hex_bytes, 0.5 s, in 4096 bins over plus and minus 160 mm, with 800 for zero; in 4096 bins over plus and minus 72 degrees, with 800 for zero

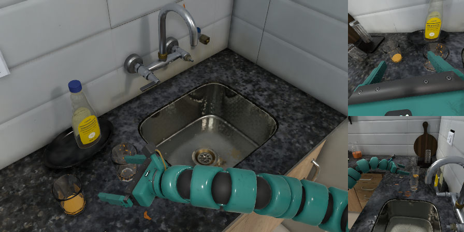R -137 679 463, -83 42 37, 41 0 91, 110. Camera 806, 0 71 71, 100 0 0

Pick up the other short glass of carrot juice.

8715739978588057D300F
